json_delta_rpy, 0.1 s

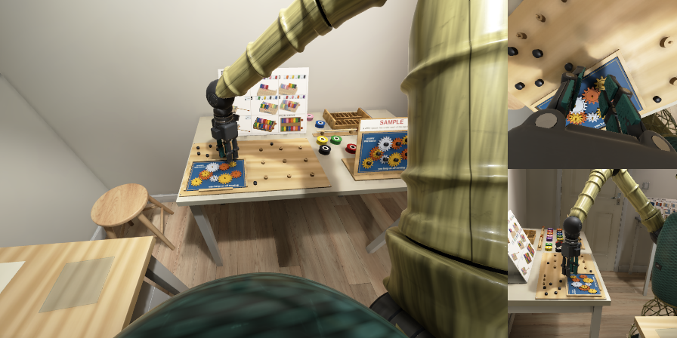R 678 -16 855, -1 0 -100, -82 -57 1, 36. Camera 131 -16 1300, 70 -13 -70, -19 -98 0

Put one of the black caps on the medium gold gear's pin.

{"arm": {"position": {"x": 10.2, "y": 16.2, "z": 0.1}, "rotation": {"roll": 0.1, "pitch": 0.0, "yaw": 6.4}, "grip": 0.23}}
